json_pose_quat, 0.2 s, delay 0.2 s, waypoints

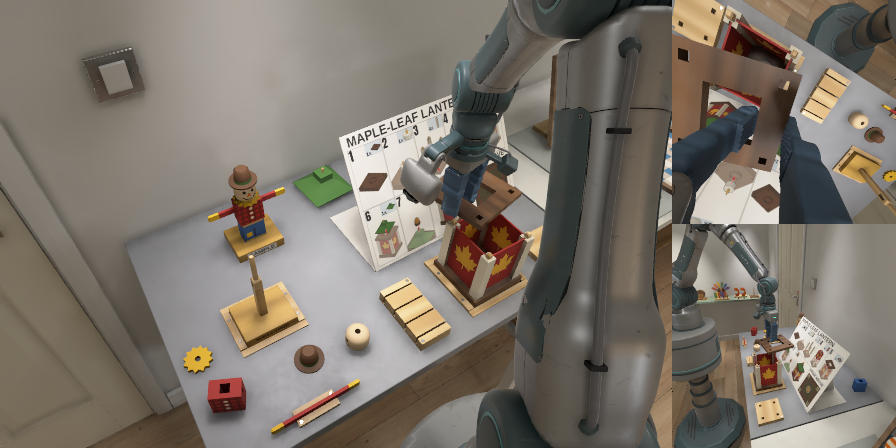R 419 -315 213, 1 1 -100, -9 100 1, 33. Base. Camera 39 240 852, 54 -41 -73, -61 -79 -1
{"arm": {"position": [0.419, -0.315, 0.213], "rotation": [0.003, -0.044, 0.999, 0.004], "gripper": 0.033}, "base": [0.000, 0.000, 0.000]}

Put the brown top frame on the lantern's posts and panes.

{"arm": {"position": [0.409, -0.344, 0.189], "rotation": [0.001, 0.058, 0.998, -0.003], "gripper": 0.024}, "base": [0.000, 0.001, 0.000]}
